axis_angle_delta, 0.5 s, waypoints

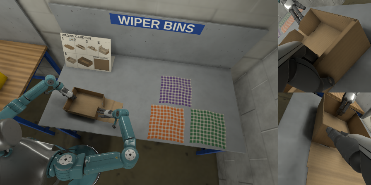R 416 -297 859, -16 7 -98, 39 92 0, 30, tips 55 104 75, 27 143 97, 3 154 102. L 516 49 855, 0 3 -100, 17 98 3, 3, tips 16 -38 123, 19 -57 124, 4 -56 123. Base. Camera 140 -542 1978, 44 5 -90, 21 -98 5

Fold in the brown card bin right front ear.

right position: 0.4 3.7 -0.2; rotation: 0.01 -0.01 1.00 5.3; gripper: 3.0; thumb: 0.0 0.0 0.0; index: 0.1 0.1 0.0; middle: 0.1 0.0 -0.1
left position: 0.1 0.2 -0.8; rotation: 0.61 0.51 0.61 0.8; gripper: 0.0; thumb: 0.0 -2.1 -0.9; index: 0.1 1.4 -0.6; middle: 0.0 0.3 -0.1
base: 0.0 -0.1 0.0
